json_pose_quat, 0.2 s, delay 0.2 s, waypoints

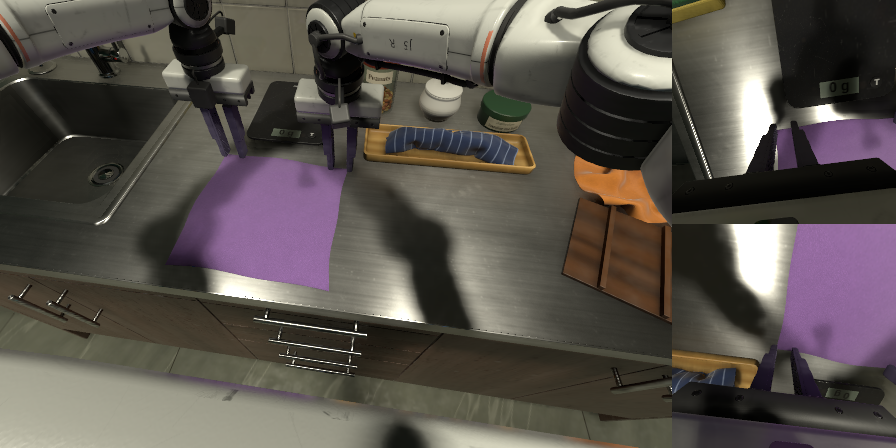R 576 61 925, 13 -1 -99, 1 100 -1, 25. L 586 281 925, 0 0 -100, -1 -100 0, 26. Base. Head 8 55. Camera 141 10 1341, 57 8 -82, 14 -99 0
{"right": {"position": [0.576, 0.061, 0.925], "rotation": [0.067, 0.003, 0.998, -0.003], "gripper": 0.025}, "left": {"position": [0.586, 0.281, 0.925], "rotation": [0.002, -1.000, 0.003, 0.000], "gripper": 0.026}, "base": [0.000, 0.000, 0.000], "head": [0.137, 0.959]}

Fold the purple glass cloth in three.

{"right": {"position": [0.576, 0.062, 0.923], "rotation": [0.065, 0.000, 0.998, -0.004]}, "left": {"position": [0.586, 0.280, 0.919]}, "head": [0.135, 0.959]}
